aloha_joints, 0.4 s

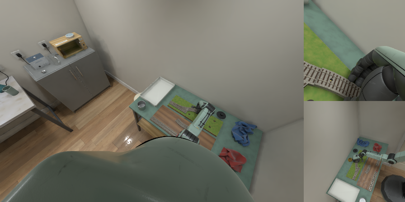R joints 14 30 52 14 -47 -23, 751 -116 44, 0 1 -100, 100 4 0, 33, tips 19 28 149, 31 80 150, 8 80 149, -13 51 68. Torso joints 737. Base. Camera 94 33 946, 50 26 -82, 46 -89 0
[0.251, 0.523, 0.905, 0.243, -0.824, -0.401, 0.29, 0.019, 0.028, 0.149, 0.031, 0.080, 0.150, 0.008, 0.080, 0.149, -0.013, 0.051, 0.068, 0.737, 0.000, 0.000, 0.000]

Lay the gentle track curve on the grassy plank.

[0.253, 0.530, 0.884, 0.251, -0.814, -0.408, 0.16, 0.020, 0.036, 0.147, 0.030, 0.075, 0.149, 0.008, 0.078, 0.149, -0.013, 0.050, 0.068, 0.737, 0.000, 0.000, 0.000]
